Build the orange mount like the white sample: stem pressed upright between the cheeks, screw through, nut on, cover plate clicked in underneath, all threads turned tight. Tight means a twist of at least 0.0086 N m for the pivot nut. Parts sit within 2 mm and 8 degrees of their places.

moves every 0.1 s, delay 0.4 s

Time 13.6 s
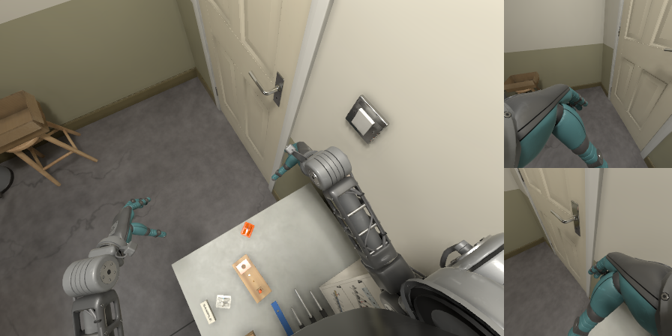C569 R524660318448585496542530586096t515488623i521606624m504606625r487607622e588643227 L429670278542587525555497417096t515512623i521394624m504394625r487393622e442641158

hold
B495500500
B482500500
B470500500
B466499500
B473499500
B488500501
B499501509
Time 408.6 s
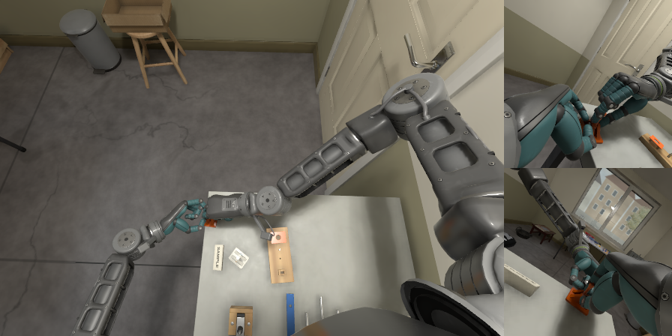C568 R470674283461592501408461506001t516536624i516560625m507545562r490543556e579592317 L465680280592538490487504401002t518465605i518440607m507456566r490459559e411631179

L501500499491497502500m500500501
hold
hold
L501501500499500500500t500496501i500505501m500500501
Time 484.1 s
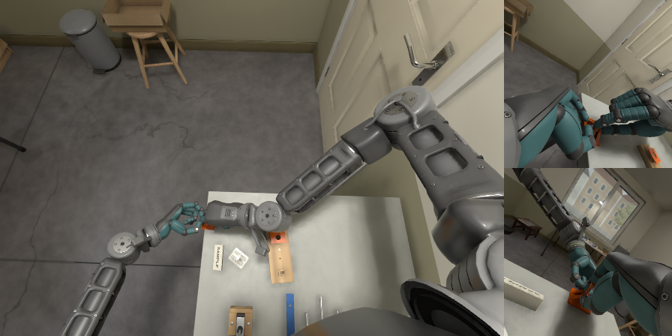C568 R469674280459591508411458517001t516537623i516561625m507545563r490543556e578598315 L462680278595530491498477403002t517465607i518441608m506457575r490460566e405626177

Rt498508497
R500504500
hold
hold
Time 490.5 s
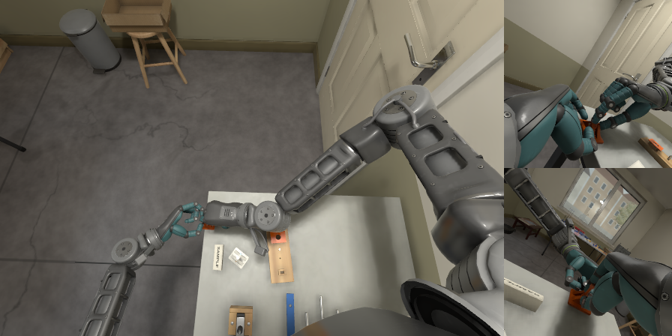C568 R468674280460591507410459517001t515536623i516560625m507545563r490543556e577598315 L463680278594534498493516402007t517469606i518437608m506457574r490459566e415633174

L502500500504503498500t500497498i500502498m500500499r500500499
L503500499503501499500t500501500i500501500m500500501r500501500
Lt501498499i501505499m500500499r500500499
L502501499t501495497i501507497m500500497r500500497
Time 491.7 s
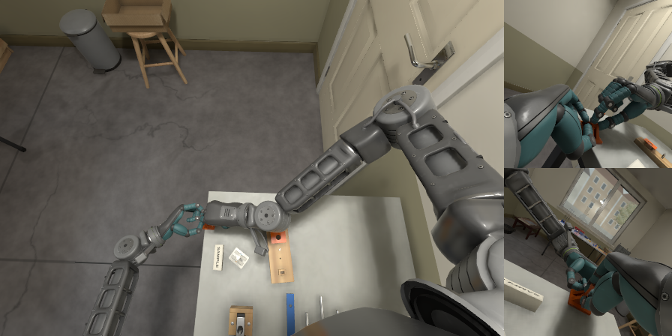C568 R468674280460591507410459517001t515536623i516560625m507545563r490543556e577598315 L464680278596529495489521403000t517464606i519443607m506457575r490460566e417635177

Lt501496497i501504497m500500499r500500499
L503501499t501493495i501507496m500500497r500500497
Lt502491495i502508496
Rt500508498 Lm500500497r500500497
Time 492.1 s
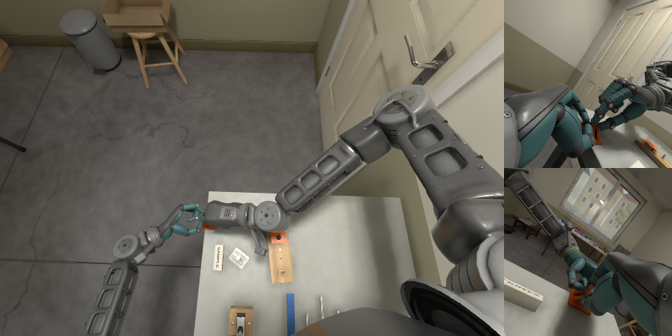C568 R468674280460591507410459517001t515536623i516560625m507545563r490543556e577598315 L463679278596529495489521403000t517463608i518444609m506457575r490460566e417635177

Lt501491495m500500497r500500497
Lt501490495i500508496m500500497r500500497
Lm500500497r500500497
hold
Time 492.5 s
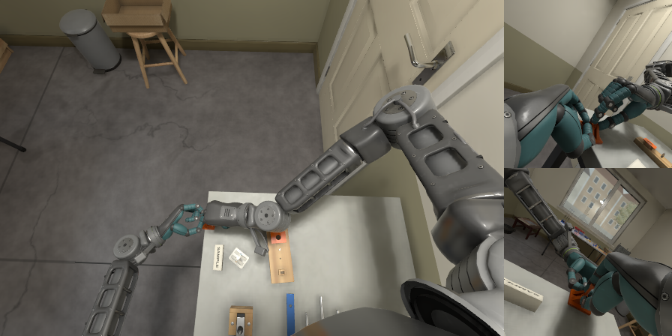C568 R468674280460591507410459517001t515536623i516560625m507545563r490543556e577598315 L463680278596529495488521403000t517462606i520446607m507457572r490460563e417635177

Lm500500497r500499497
hold
Lt503490494m500500497r500499498
hold
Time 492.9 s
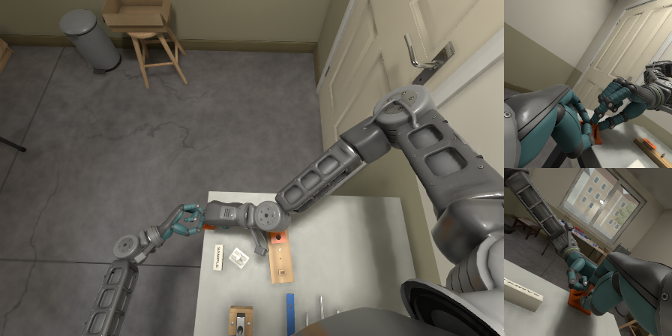C568 R468674280460591507410459517002t515536623i516560625m507545563r490543556e577598315 L463679278596529495488521403000t516461607i519447607m507457568r490460560e417635177

Lm500499498r500499499
Lt502495497i501503498m500499500
Lt499500500i500501500m500500501r500500501
L501501500t500502500i500498500r500501501
L500500500499499500500t500505500i499496500
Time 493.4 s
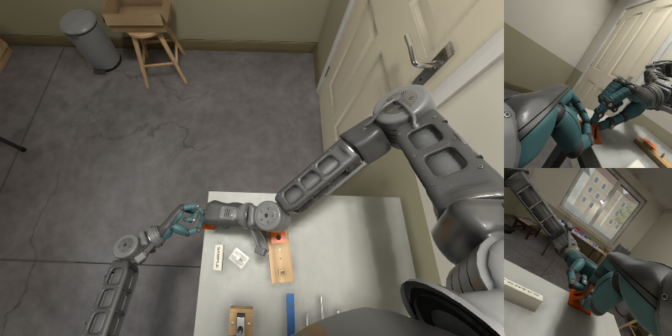C568 R468674280460591507410459517002t515536623i516560625m507545563r490543556e577598315 L463680278596529495488521403000t516461607i519447607m507456564r490458556e417635177

L500501499497498501500t501507500i499492501m500500502r500501502
L499501499494497501500t501507501i499493501m500500506r500501505
L499500499494497501500t500504500m500500506r500501506
L499500500t500501500m500500506r500500506
Lt500499499
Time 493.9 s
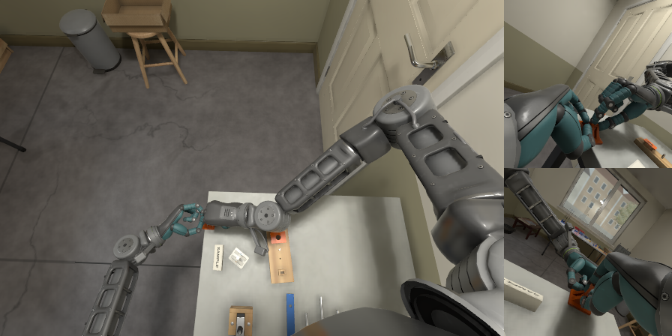C568 R468674280460591507410459517001t515536623i516560625m507545563r490543556e577598315 L463680278595529495489519402001t517466606i519443607m507456565r490459558e417635177

Lt500499500m500500503r500500502
Lt500499500
L500500500496499500500
L499500500490497501500t501496499i501504499m500500499r500500499
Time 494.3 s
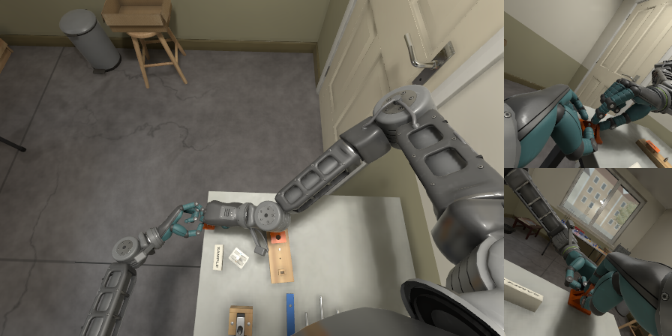C568 R468674280460591507410459517001t515536623i516560625m507545563r490543556e577598315 L463680278595530496492514401007t517469606i518438607m507457572r490460564e415634175

L499500500486496501500t500499500i500501500m499500500r500500501
L500500499484494501500t500496498i500504498m500500499r500500499
L500499499484493502500t500501500i499500500m500500501r500500501e481485496
L500500499485494503500t501497499i501504499m500500499r500500499
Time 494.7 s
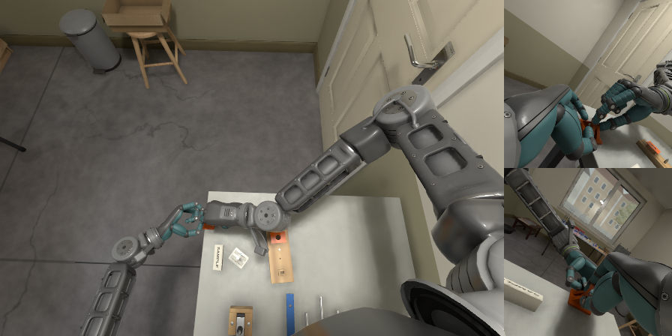C568 R468674280460591507410459517001t515536623i516560625m507545563r490543556e577598315 L463680278595530496493510401006t517468606i518438607m507457574r490460566e415634175

L500500500485494503500t500501501i500500501m500500501r500500501
L501500499486493503500t500497499i500503499m500500499r500500499
L501500499489494502500t500500501i500500501m500500501r500500501
L502500499494496501500t500496499i500504499m500500499r500500499
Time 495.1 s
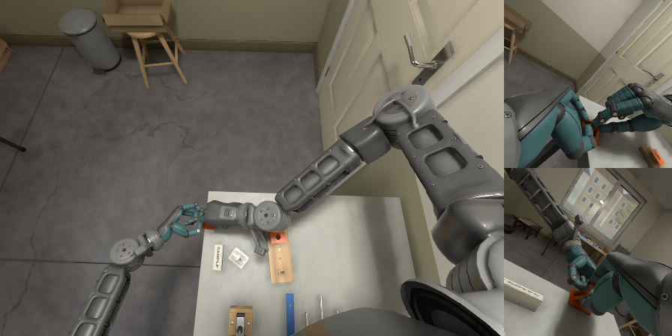C568 R468674280460591507410459517001t515536623i516560625m507545563r490543556e577598315 L462680277595532497502487401002t518465605i518441607m507457574r490460566e408629173

L503500500497498501500t500499500i500501500m500500501r500500501
L503500499t500500501i500499501
hold
Lt500502502
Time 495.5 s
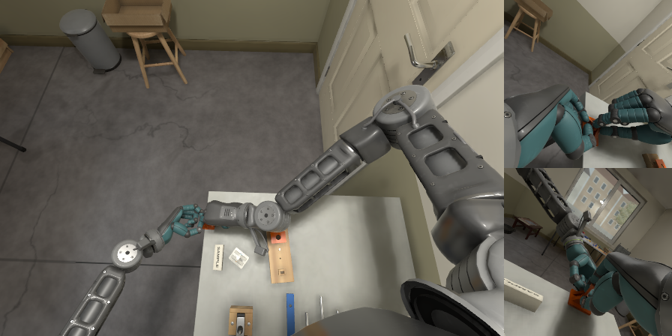C568 R468674280460591507410459517001t515536623i516560625m507545563r490543556e577598315 L463680277594535500511470405000t518464606i519443607m506457574r490460566e401622174

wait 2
L503501500501502499500t500503502
L503502500502503498500
hold
Lt500503502
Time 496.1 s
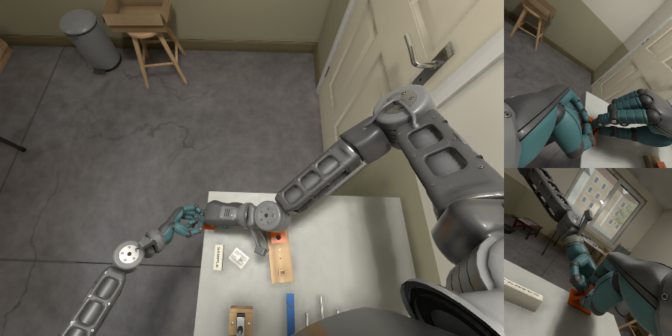C568 R468674280460591507410459517001t515536623i516560625m507545563r490543556e577598315 L463680277593536500512468406000t518462605i519443608m507457574r490460566e400621174

hold
Lt499503503i499499500
Lt499503502i500504500
Lt500502501
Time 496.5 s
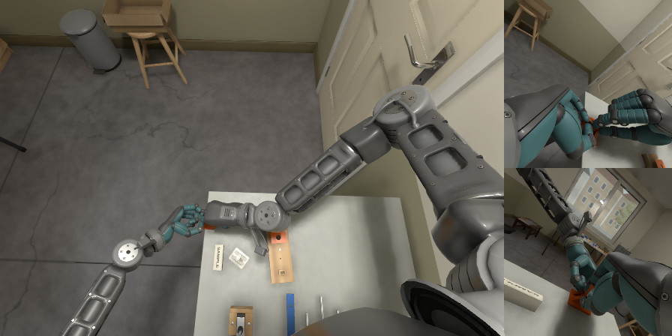C568 R468674280460591507410459517001t515536623i516560625m507545563r490543556e577598315 L463680278594534499510470405000t518463606i519443608m507457574r490460566e402623174

Li501505500
Lt500499500i500501499
Lt501495498i501504497m500500498r500500498
Lt500491497i501507496m500500497r500500497
Lt501491496i502508495m500500497r500500497
Lm500500497r500500497
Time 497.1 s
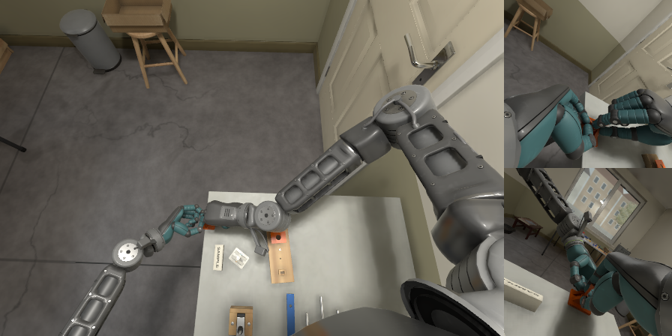C568 R468674280460591507410459517001t515536623i516560625m507545563r490543556e577598315 L463680278594534499510470405000t518464606i519447608m507457574r490460566e402623174

Lm500500497r500500497
Li498508495m500500497r500500497
hold
Lm500500497r500499497
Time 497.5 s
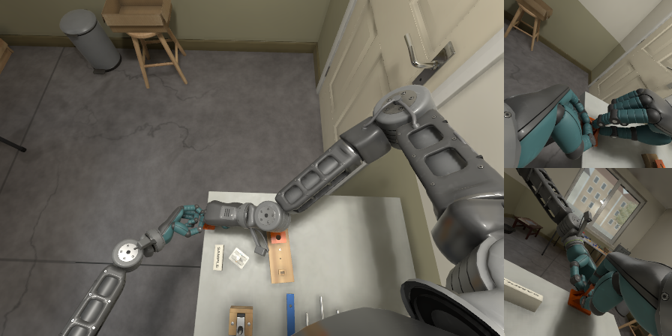C568 R468674280460591507410459517001t515536623i516560625m507545563r490543556e577598315 L463680278594535499510470405000t517463606i520446608m507457571r490460563e402623174

hold
Lt503491496i502508496m500500497r500499498
hold
Lm500499498r500499499
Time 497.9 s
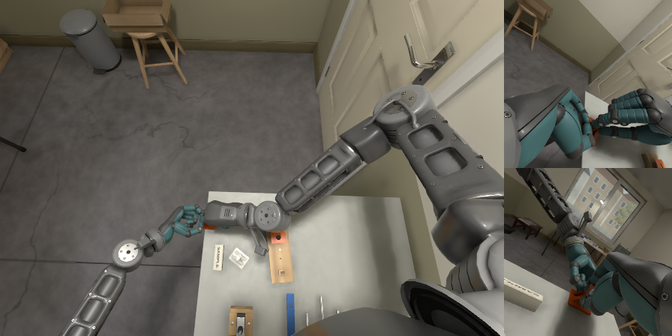C568 R468674280460591507410459517002t515536623i516560625m507545563r490543556e577598315 L463680278594534499510470405000t517462606i519447607m507457568r490460560e402623174

hold
L504500500501501500500
L503500500505503498500t501491495m500499499r500499499
L503500500510505497500
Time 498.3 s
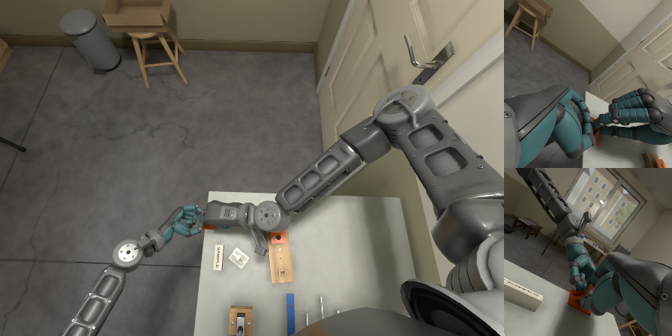C568 R468674280460591507410459518002t515536623i516560625m507545563r490543556e577598315 L463680277594535499510470405000t518462606i522447607m507457565r490459557e402623174

L503499500512506496500
L502499500511506496500
L502499500507504497500
L502499499503502499500
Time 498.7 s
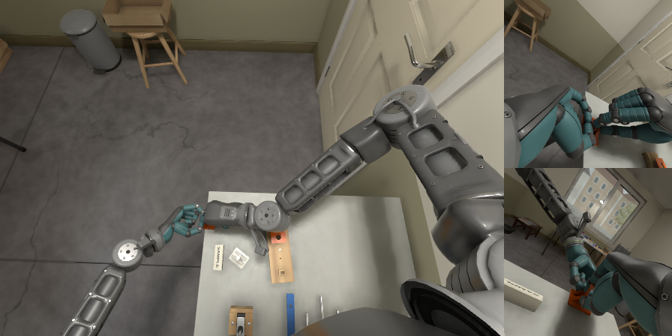C568 R468674280460591507410459518002t515536623i516560625m507545563r490543556e577598315 L463680277594534498508472404000t518462606i523447608m507455563r490458556e403624174

hold
Lt503491495i498508495
L502500499502501500500
L502500499507503499500
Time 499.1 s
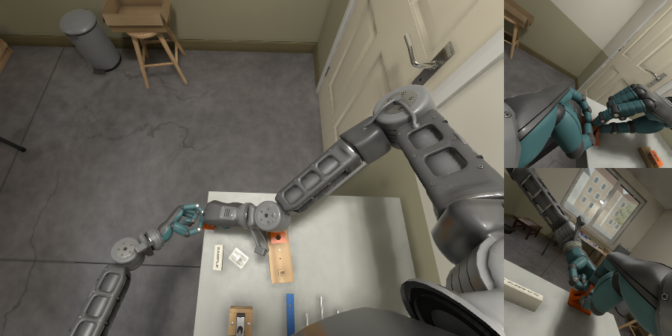C568 R468674280460591507410459517002t515536623i516560625m507545563r490543556e577598315 L463680278595530496500486401000t518462606i523447608m507455563r490457556e408629174

L502499500512505498500i497509494
L502499500514506498500
L502500499515505499500t503490494i498508494
L502501499514505499500i501507496
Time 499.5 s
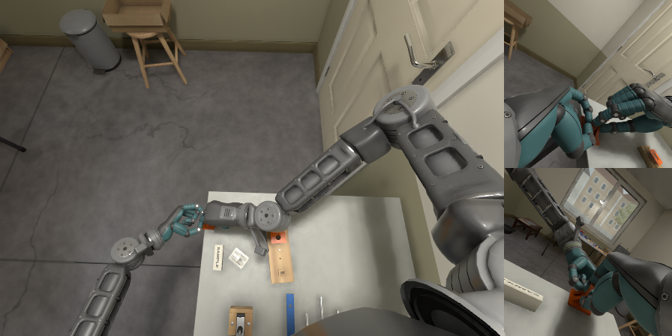C568 R468674280460591507410459517002t515536623i516560625m507545563r490543556e577598315 L463680278595530495499487401000t518462606i525448608m507455563r490457556e408629174

L502501499513506500500
L502500500511506500500
L502500499509505500500e503502508
L502500499
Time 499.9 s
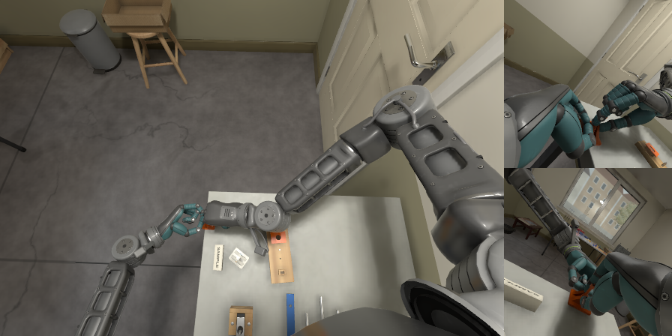C568 R468674280460591507410459517002t515536623i516560625m507545563r490543556e577598315 L463680278596529494492506400000t519463606i519447608m507455563r490457556e414633176

L502500499502501500500
hold
hold
Lt501495497i501504498
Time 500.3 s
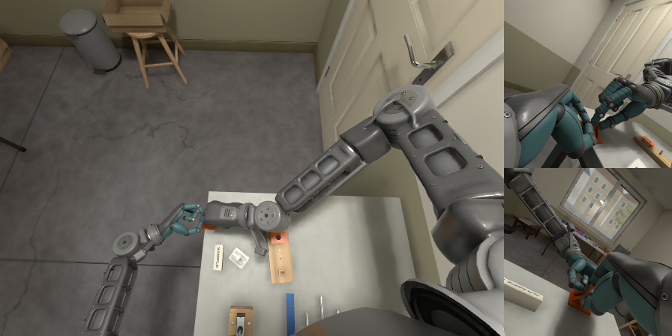C568 R468674280460591507410459517002t515536623i516560625m507545563r490543556e577598315 L463680278595530491484521404000t519463606i519447607m507455563r490457556e417635179

Lt499500500i500501500
L501500499t500502500i500498500
Lt500505500i499495500
Lt500505500i499492500m500500502r500501502
Lt499503500i499491501m500501507r500502506
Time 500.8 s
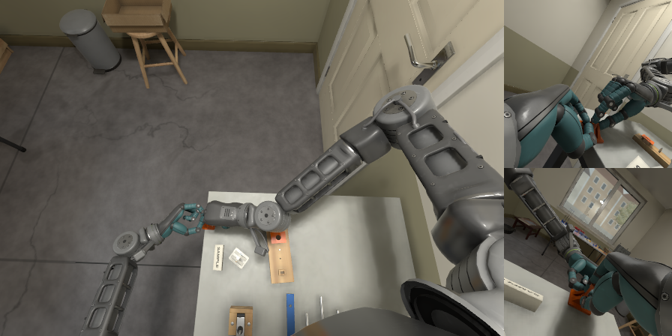C568 R468674280460591507410459517002t515536623i516560625m507545563r490543556e577598315 L463680278595530491484523404000t520463607i519447607m507455563r490457556e417635180

Lm500502507r500503507
Lt499500500i500499500m500501507r500501506
Lt499500500m500500505r500500504
L499500500499499500500
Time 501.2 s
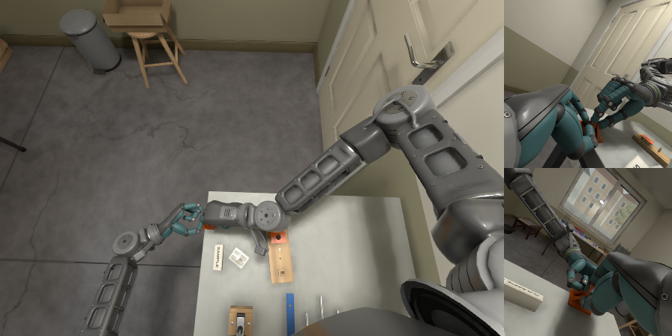C568 R468674280460591507410459517002t515536623i516560625m507545563r490543556e577598315 L463680278595530491484523404003t519467606i519442607m507455563r490457556e417635180

L499500499497496500500t499500500i500501500r500500502
L498500499494493500500
L499500499494493500500m499500501
L499500500
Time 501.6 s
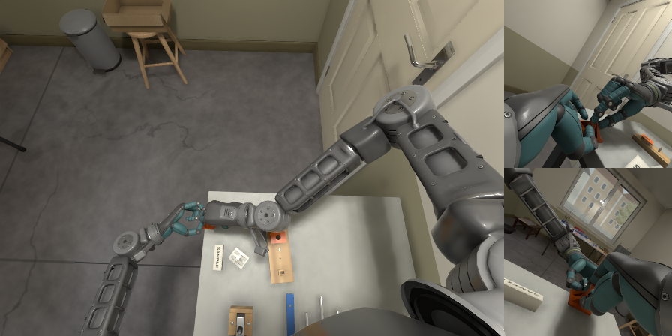C568 R468674280460591507410459517002t515536623i516560625m507545563r490543556e577598315 L464680278595530491484523404006t518468606i518437608m507457572r490460564e417635180

L500500500499499500500m500500501
hold
hold
L500501499498500500500t500499500i500501500
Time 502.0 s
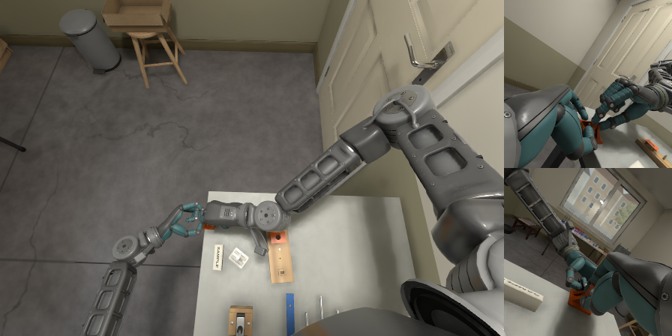C568 R468674280460591507410459517002t515536623i516560625m507545563r490543556e577598315 L463680278595530496491517402005t518468606i518438608m506456574r490460566e416634176

L500501499496500499500t500496498i500504498m500500498r500500499
L501501500495500498500t500499500i500501500m499500500r500501500
L502501500495500498500t500496498i500504498m500500499r500500498
L503500500t500501500i500500501m500500501r500500501
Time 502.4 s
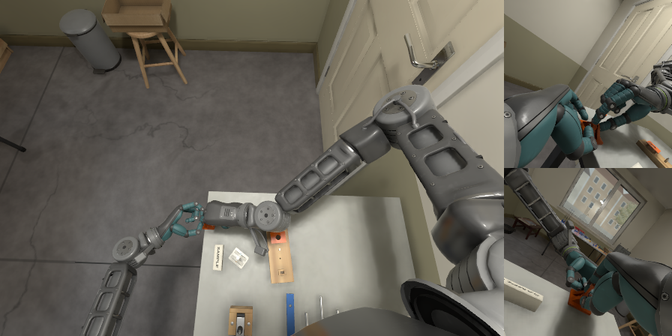C568 R468674280460591507410459517002t515536623i516560625m507545563r490543556e577598315 L463680278595530497492515401005t518467606i518438608m506457574r490460566e415634175

L503500500t500498499i500503499m500500499r500500499
Lt500501501i500500501m500500501r500500501
Lt500497499i500504499m500500499r500500498
Lt501493497i501507497m500500497r500500497
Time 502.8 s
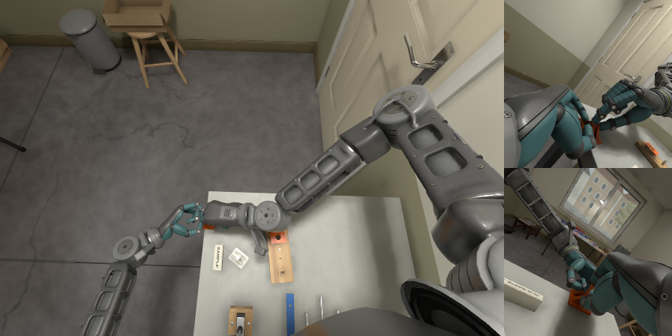C568 R468674280460591507410459517002t515536623i516560625m507545563r490543556e577598315 L463680278596527495492509401000t518464605i518441607m506457573r490460565e415634176

Lt501492497i502508497
Lt501495498i501504499m500500497r500500497
Lt501493497i501505498m500500497r500500497
Lm500500497
